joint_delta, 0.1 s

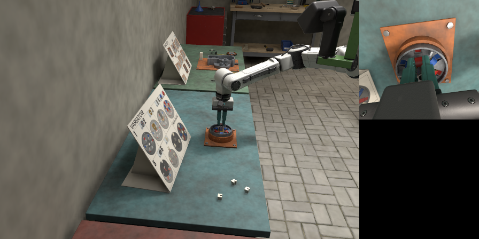R joints 52 77 -107 99 74 -76 115, 859 -81 73, 0 0 -100, -90 -43 0, 13. Torso joints 539. Base. Camera 362 1235 799, 43 -78 -46, -87 -49 1

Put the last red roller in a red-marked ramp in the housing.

R498496498495497502499487 B500500500
